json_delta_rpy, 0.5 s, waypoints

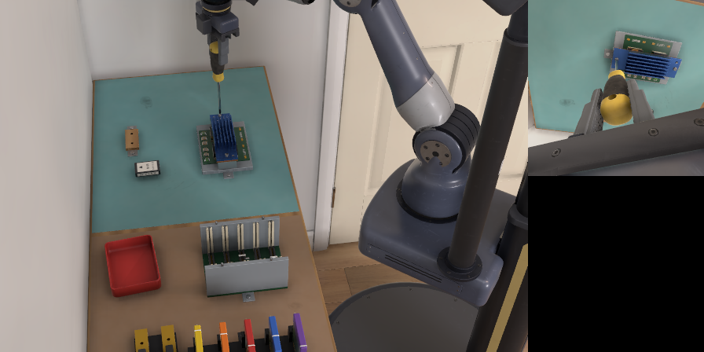R 618 13 221, 1 1 -100, -92 40 0, 31. Base. Camera -256 1214 1245, 38 -61 -69, -85 -53 0

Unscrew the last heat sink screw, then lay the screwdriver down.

{"arm": {"position": {"x": -2.2, "y": 1.2, "z": 0.2}, "rotation": {"roll": 0.2, "pitch": 0.6, "yaw": -67.2}, "grip": 0.00}}
